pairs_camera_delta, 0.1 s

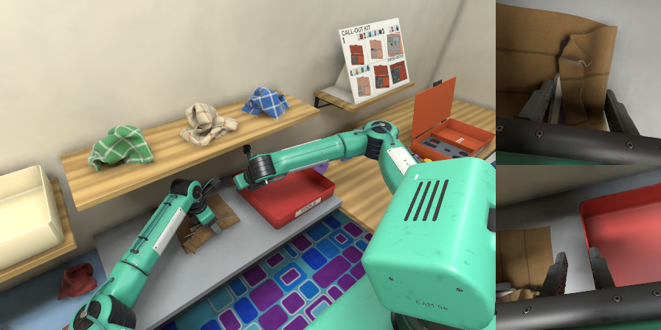R -26 74 1016, -33 31 89, 83 -35 43, 30. L -121 207 957, 30 63 72, 55 50 -67, 65. Base. Camera 1605, -1 -79 -61

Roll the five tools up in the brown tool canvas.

R: position x=+0 y=+0 z=+0 rotation rx=+0.2 ry=-0.1 rz=+0.1 | L: position x=+0 y=+0 z=+0 rotation rx=+0.1 ry=+0.1 rz=-0.2 grip=-1 | base forward=+0 left=+0 turn_left=+0.0
